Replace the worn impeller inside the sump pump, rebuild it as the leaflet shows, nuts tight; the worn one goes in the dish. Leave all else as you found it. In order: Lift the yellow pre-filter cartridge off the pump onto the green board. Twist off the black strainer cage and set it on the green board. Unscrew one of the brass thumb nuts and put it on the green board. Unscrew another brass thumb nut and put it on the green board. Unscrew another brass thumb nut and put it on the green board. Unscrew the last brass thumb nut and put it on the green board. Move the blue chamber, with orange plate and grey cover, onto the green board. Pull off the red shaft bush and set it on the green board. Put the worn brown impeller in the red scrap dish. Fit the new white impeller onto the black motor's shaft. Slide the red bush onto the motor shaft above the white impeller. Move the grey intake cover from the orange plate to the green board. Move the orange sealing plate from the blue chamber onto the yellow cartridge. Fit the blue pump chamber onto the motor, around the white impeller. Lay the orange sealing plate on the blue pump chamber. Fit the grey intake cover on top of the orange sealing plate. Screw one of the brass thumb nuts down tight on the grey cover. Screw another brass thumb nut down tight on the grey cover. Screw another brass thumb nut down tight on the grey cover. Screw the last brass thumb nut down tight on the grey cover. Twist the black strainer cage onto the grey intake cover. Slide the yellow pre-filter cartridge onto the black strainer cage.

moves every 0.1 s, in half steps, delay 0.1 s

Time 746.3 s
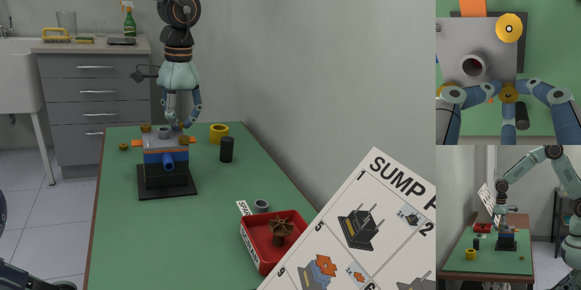C526 R482569421500600500536500593020t500483646i516509647m485509646e419455392

R501500497500616500500
R501500497500616500500
R501500497500616500500i484493492m511490493
R501500497498616501500
R501500497499616503500
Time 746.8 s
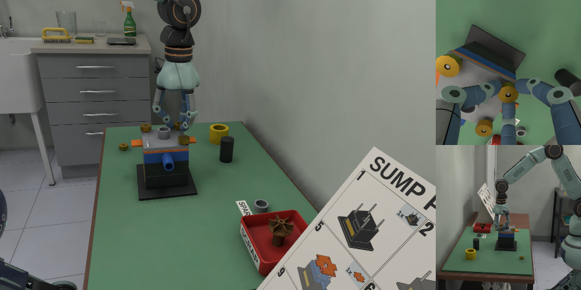C526 R482569421500600500599500513020t500482646i516509647m485509646e419455392

R501500497501614502500
R501500497500616500500
R499500498500616500500
R499500498500614500500
R499500498498614501500
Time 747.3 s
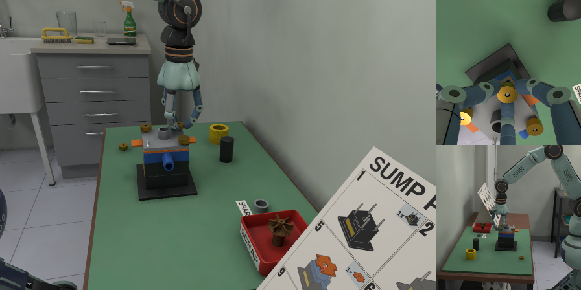C526 R483569421500600500549500413020t500481646i515508647m485508646e419455392

R500500500498614501500
R500500500500616500500
R500500500500612500500t500510496i487495494m510493495
R500500500500570500500t500504498i495498498m505497498
R500500500500522500500t500499500i501500500m500501500
